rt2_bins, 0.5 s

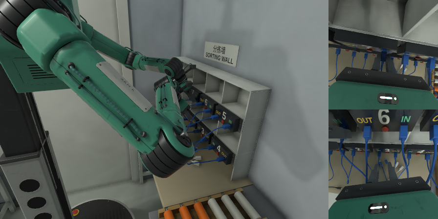R 561 -70 223, 59 10 -80, 16 -99 -1, 26. L 642 32 264, 55 -4 -83, -7 -100 0, 15. Base. Camera 190 -742 605, 32 85 -42, 94 -35 1

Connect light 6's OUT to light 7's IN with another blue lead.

0 127 128 128 128 128 128 195 128 128 128 128 128 128 195 128 128 128
